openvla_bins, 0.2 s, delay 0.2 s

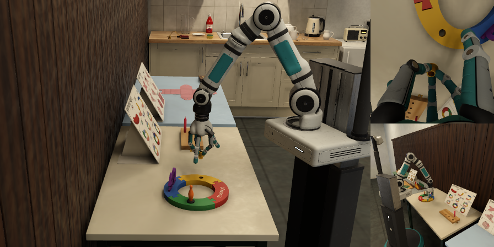R 66 122 1890, -2 94 35, -85 -20 49, 13, tips 0 -14 145, 90 -29 145, 7 11 146, -10 13 146, -97 -32 142. Base. Camera 1661, 2 -94 -34

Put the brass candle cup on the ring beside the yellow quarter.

128 146 116 128 128 128 0 128 128 128 128 128 128 128 128 128 128 128 127 128 128 128 128 128 128
